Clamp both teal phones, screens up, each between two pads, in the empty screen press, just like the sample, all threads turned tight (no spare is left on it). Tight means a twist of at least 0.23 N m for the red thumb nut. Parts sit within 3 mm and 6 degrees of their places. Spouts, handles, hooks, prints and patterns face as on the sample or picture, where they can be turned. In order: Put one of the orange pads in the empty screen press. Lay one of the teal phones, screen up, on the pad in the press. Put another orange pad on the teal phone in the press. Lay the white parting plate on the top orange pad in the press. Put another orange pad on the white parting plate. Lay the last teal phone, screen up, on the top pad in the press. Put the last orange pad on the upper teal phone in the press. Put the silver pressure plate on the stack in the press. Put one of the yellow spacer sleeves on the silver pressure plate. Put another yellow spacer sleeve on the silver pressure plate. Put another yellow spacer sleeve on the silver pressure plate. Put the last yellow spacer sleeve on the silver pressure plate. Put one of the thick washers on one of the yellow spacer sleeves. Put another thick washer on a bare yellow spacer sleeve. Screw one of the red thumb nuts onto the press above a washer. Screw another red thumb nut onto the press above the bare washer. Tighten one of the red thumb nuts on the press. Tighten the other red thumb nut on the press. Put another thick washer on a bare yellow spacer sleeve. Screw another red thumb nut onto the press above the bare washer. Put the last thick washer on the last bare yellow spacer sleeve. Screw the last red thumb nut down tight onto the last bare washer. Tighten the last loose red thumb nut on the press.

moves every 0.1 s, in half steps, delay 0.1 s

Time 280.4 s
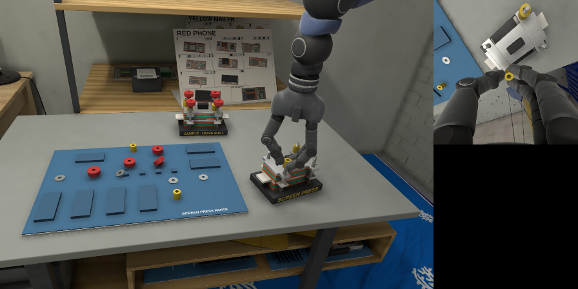C531 R549599404500600500596500473003t500488676i515514678m485513677e639466439

R499508497
R501510498
R501510498
R499508497
R499508497
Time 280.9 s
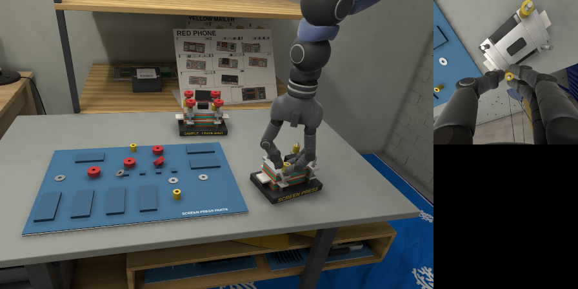C531 R549602404500600500596500473003t500488676i515514678m485513677e638468440

R499508497
R499506497
hold
Ri500494497
Rt500506498i500493497
Rt500507497i500492497m500496499
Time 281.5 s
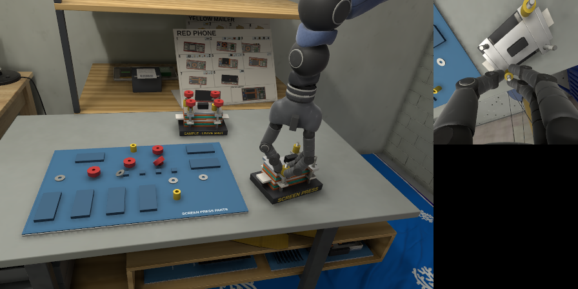C531 R548604404500600500596500472003t500488676i515514677m485513677e637470441

Rt500505498i500494498m500497499
Rt500502499i500498499m500499499
R499498497t500499500i500501500m500501500
R499496497t500498500i500502500m500502500
R499494497t500497500i500503500m500504500
R502486497t500496500i500504500m500505500
R499474497t500493500i500507500m500507501e511484492
R493446496t500494500m500506501e513468484
R483426493i500502501m500502501e509454480
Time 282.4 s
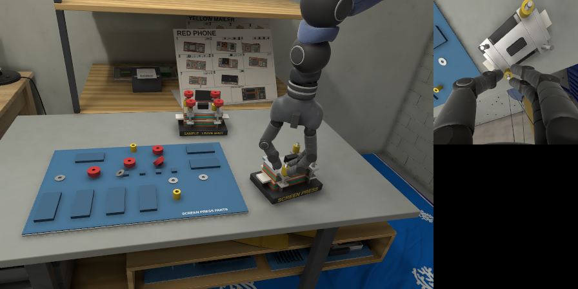C531 R549602404500600500596500472014t500482676i515519677m485519677e638468440

R453428490
R421446486m500499500
R397472484i500499500
R389490482e392488497
R389498482e390494496
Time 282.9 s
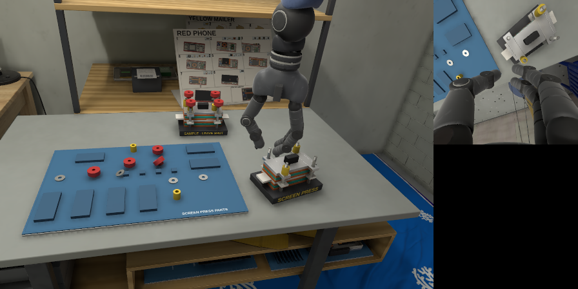C531 R534587402500600500596500473020t500478676i515521678m485521678e626457436

R391498483e395498492
R393504482e399506492
R393514482e399516492
R404536483e403530497
R416560486e409546499
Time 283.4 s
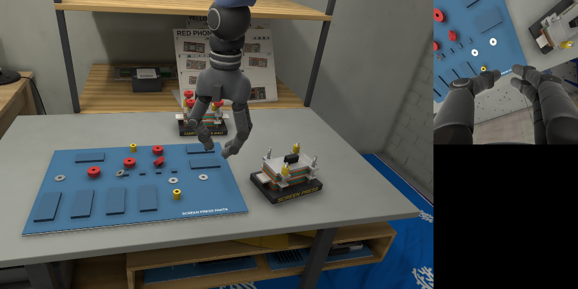C531 R505589398501600500596499472020t500478676i515521678m485521678e596456434

R432576490e423556503
R447578493e435560505
R461568492e450552504
R470552492
R481534494
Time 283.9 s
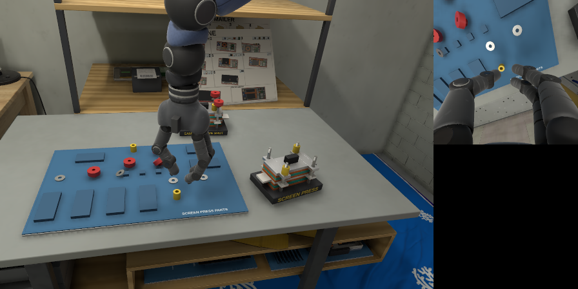C531 R488607396501600500596499472020t500478676i515521678m485521678e575468433

R488518498
R495508497
R499504497
hold
hold
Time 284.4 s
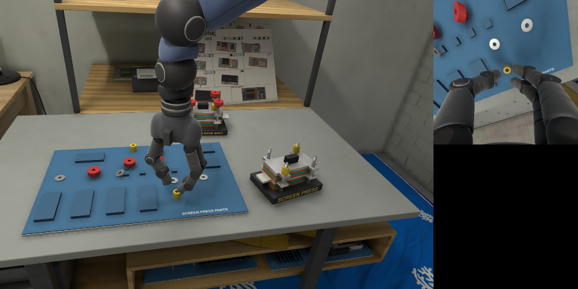C531 R485612395500600500596500472020t500478676i515521678m485521678e571473433

hold
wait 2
R499508497
R501520498
R501530498
R501530498
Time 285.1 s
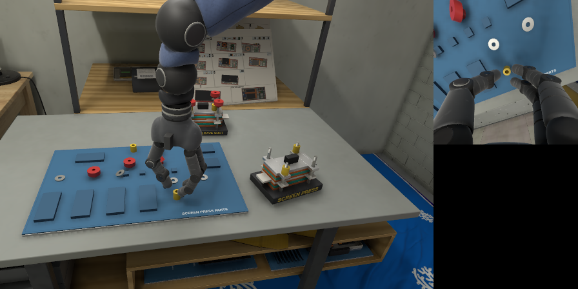C531 R485616396500600500596500473020t500478676i515521678m485521678e571474434

R499524497
R499514497
R499504497
hold
hold
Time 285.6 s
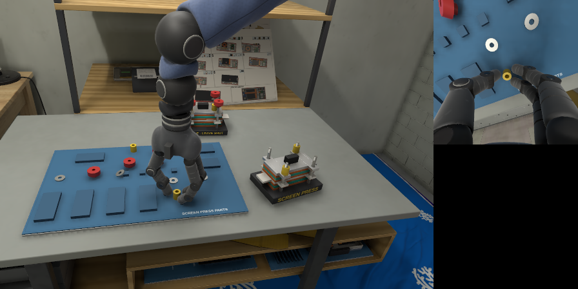C531 R485620395500600500596500473020t500478676i515521678m485521678e569478434

Rt500505500i500494500m500495500
hold
Rt500505500i500494500m500495500
Rt500505500i500494500m500495500
Rt500505500i500494500m500495500
Rt500499500i500494500m500495500
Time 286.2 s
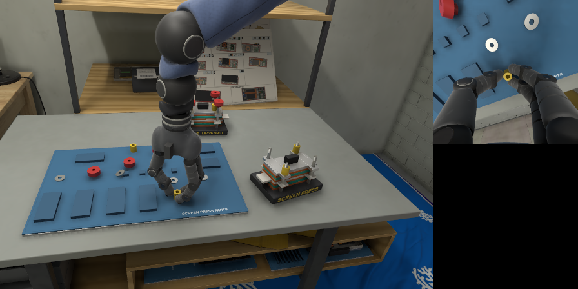C531 R485620395500600500596500472007t500485677i515514679m485515678e569478434

Ri500493499m500494499
Rt500499499m500493499
Rt500504499i500497499m500498499
Rt500508498i500496498m500497498
Rt500511496i500494497m500495497
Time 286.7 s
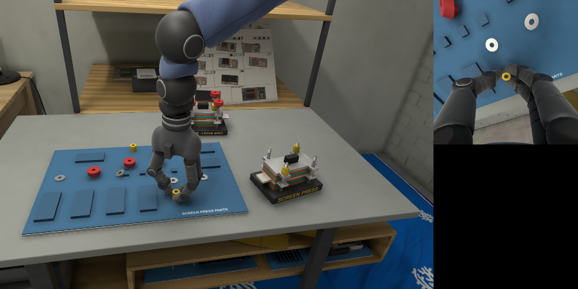C531 R485620395500600500596500472005t500482677i515509679m485511679e569478434

Rt500511496i500493497m500493497
hold
hold
R499492497
R499482497
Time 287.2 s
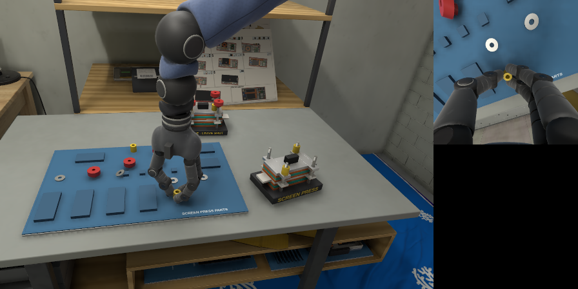C531 R485620395500600500596500472002t500485676i515508678m485512678e569478434

R501458498e510470494
R501434498
R502408497500496500500
R507394499500488500500
R521390507500472500500
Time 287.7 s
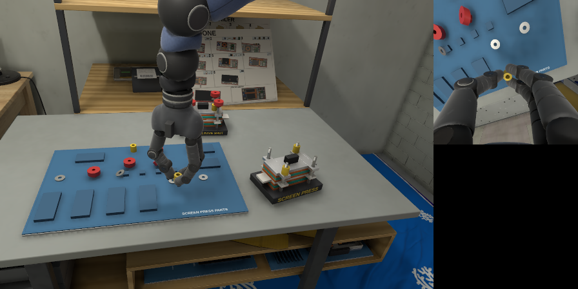C531 R485605396500600500597500474002t500485676i515508678m485512678e573469433

R544398515501456498500e566426489
R569422525499442497500e584436494
R589448534499436497500e599454503
R601474540499432497500e607474509
R606488543501428498500e609486510
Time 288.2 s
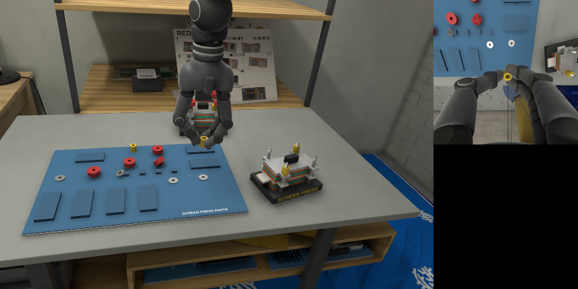C531 R502585402500600500598500520002t500485676i515508678m485512678e593452431

R605500542501428498500e606496511
R606504541501432498500e608506512
R601506540501438498500e614536522
R594510536501444498500e609546522
R581512531499456497500
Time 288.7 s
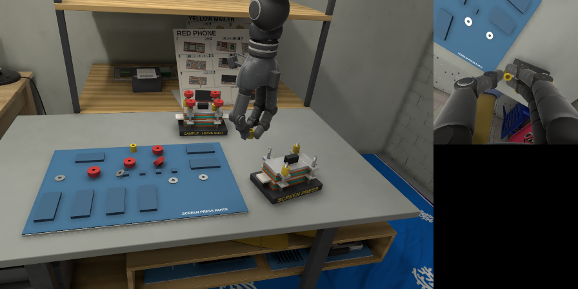C531 R529586413499600500569501573002t500485676i515508678m485512678e623452434

R563508523501468498500
R541504513501482498500
R522500505501490498500
R510498503
hold
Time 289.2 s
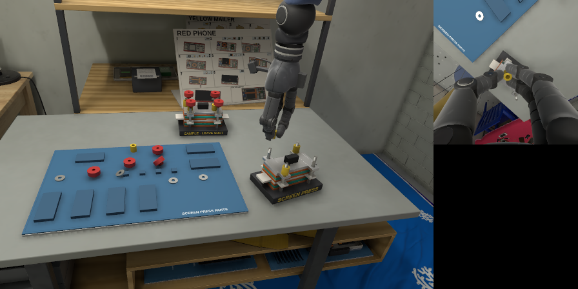C531 R541588419500600500551500586002t500485676i515508678m485512678e639458435

R501498498501500498500
hold
hold
hold
hold
R499506497
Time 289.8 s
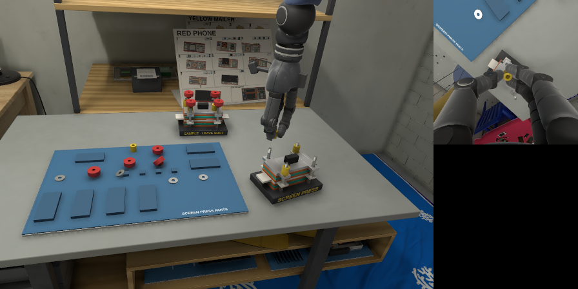C531 R542588419500600500551500586002t500485676i515508678m485512678e639458435

R499516497e504532514
R497526496e506548522
R497530496e503546520
R499524497
R499514497
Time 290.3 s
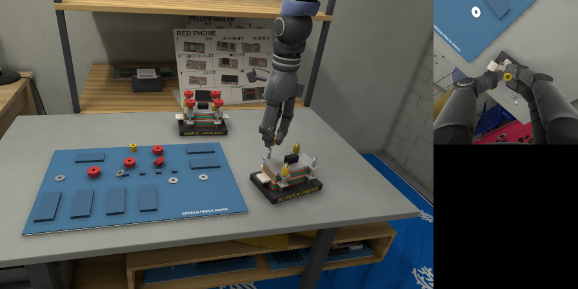C531 R542594419500600500551500586002t500485676i515508678m485512678e639464438

hold
hold
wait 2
R499498497
R500502496
R500506496
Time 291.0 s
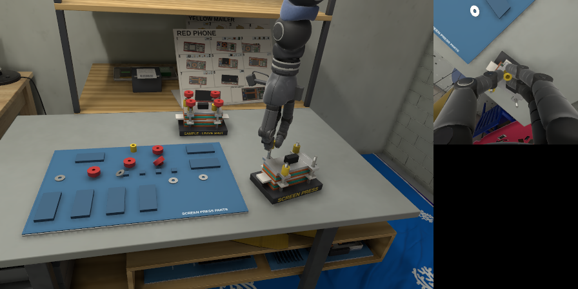C531 R542595419500600500551500586002t500485676i515508678m485512678e638466439

R499508497
R499508497
R499508497
R499508497
R499508497
